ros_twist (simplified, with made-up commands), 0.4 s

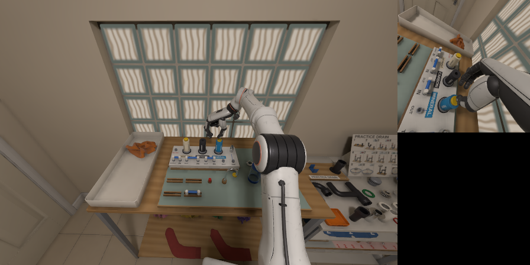R 729 207 177, 1 -2 -100, 19 98 -2, 30, tips 21 42 176, 34 93 178, 9 93 178, -14 57 94, -30 56 85. Base. Camera 25 173 697, 80 16 -58, 19 -98 0

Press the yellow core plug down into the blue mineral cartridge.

twist: {linear: {x: -0.015, y: -0.017, z: 0.103}, angular: {x: 0.00, y: 0.00, z: 0.00}}
gripper: {position: 0.040}
thumb: {thumb_x: 0.002, thumb_y: -0.005, thumb_z: 0.000}
index: {index_x: 0.000, index_y: 0.000, index_z: 0.000}
middle: {middle_x: 0.000, middle_y: 0.000, middle_z: 0.000}
ring: {ring_x: 0.000, ring_y: 0.000, ring_z: 0.000}
little: {little_x: 0.000, little_y: 0.000, little_z: 0.000}
cmd_vel: {linear: {x: 0.000, y: 0.000}, angular: {z: 0.000}}
